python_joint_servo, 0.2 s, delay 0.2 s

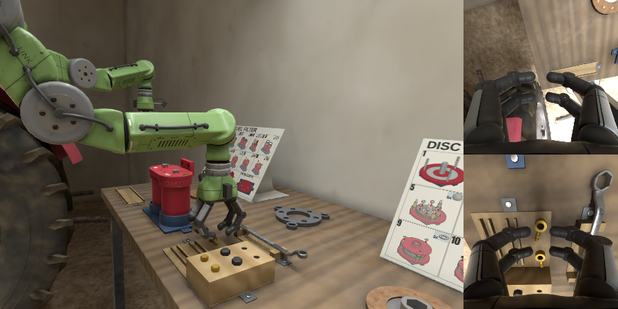R joints -1 12 7 73 144 111 144, 509 -192 826, 0 0 -100, 100 0 0, 26, tips 18 -21 131, 18 21 131, -18 21 131, -18 -21 131. L joints 30 15 54 38 51 -136 97, 528 458 1032, 0 0 -100, -24 -97 0, 15, tips 19 15 131, 18 -16 131, -18 -15 131, -18 16 131. Torso joints 834. Base. Camera 195 -734 1109, 54 83 -14, 84 -54 2
right.servo_j([-0.010, 0.203, 0.123, 1.267, 2.511, 1.944, 2.515])
right.gripper.move(0.026)
right.move_thumb(0.018, -0.021, 0.131)
right.move_index(0.018, 0.021, 0.131)
right.move_middle(-0.018, 0.021, 0.131)
right.move_ring(-0.018, -0.021, 0.131)
left.servo_j([0.528, 0.268, 0.938, 0.658, 0.896, -2.378, 1.699])
left.gripper.move(0.015)
left.move_thumb(0.019, 0.015, 0.131)
left.move_index(0.018, -0.016, 0.131)
left.move_middle(-0.018, -0.015, 0.131)
left.move_ring(-0.018, 0.016, 0.131)
torso.move(0.834)
base.move(0.000, 0.000, 0.000)

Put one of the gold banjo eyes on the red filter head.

right.servo_j([-0.016, 0.231, 0.082, 1.216, 2.554, 1.857, 2.609])
right.move_thumb(0.018, -0.020, 0.131)
right.move_index(0.018, 0.020, 0.131)
right.move_middle(-0.018, 0.020, 0.131)
right.move_ring(-0.018, -0.020, 0.131)
left.move_thumb(0.019, 0.016, 0.131)
